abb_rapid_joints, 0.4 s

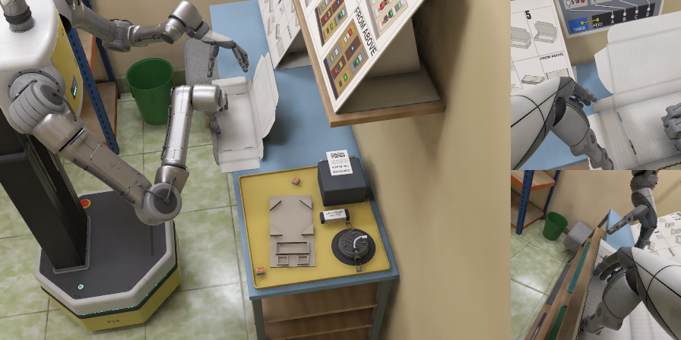R joints 37 31 -50 120 53 -71 -8, 515 8 823, 7 2 -100, 15 99 3, 79, tips 11 3 134, 25 98 136, 6 99 135, -11 99 132. L joints 16 34 -23 127 28 -80 59, 574 187 862, 2 -42 -91, -100 -8 1, 104, tips 9 10 133, 25 -110 135, 7 -112 136, -11 -113 131. Torso joints 697. Base. Camera 525 -1346 2170, 5 64 -77, 99 -14 -6
T_ROB_R: MoveAbsJ [36.8,30.8,-50.1,119.9,52.6,-71.3,-7.9], vmax, fine, tool0;
T_ROB_R: g_MoveTo 79.2;
T_ROB_R: Set_thumb [10.8,3.1,133.8];
T_ROB_R: Set_index [24.9,98.5,135.5];
T_ROB_R: Set_middle [6.5,98.5,135.4];
T_ROB_R: Set_ring [-11.4,99.5,131.6];
T_ROB_L: MoveAbsJ [15.6,34.1,-22.9,127.4,28.2,-79.9,58.5], vmax, fine, tool0;
T_ROB_L: g_MoveTo 103.7;
T_ROB_L: Set_thumb [8.8,9.9,133.1];
T_ROB_L: Set_index [24.7,-110.4,135.5];
T_ROB_L: Set_middle [6.7,-112.1,135.6];
T_ROB_L: Set_ring [-11.4,-113.3,131.3];
Set_torso [696.8];
Set_base [0.0,0.0,0.0];

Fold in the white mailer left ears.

T_ROB_R: MoveAbsJ [39.6,31.0,-48.8,112.4,56.0,-67.9,-14.0], vmax, fine, tool0;
T_ROB_R: Set_thumb [10.9,2.8,133.8];
T_ROB_R: Set_index [24.9,98.7,135.5];
T_ROB_R: Set_middle [6.4,97.9,135.4];
T_ROB_R: Set_ring [-11.3,98.9,131.6];
T_ROB_L: MoveAbsJ [15.5,34.0,-22.9,127.4,28.0,-79.9,58.5], vmax, fine, tool0;
T_ROB_L: g_MoveTo 103.1;
T_ROB_L: Set_thumb [8.8,10.0,133.3];
T_ROB_L: Set_index [24.8,-112.8,134.7];
T_ROB_L: Set_middle [6.7,-112.3,135.6];
T_ROB_L: Set_ring [-11.4,-113.6,131.3];
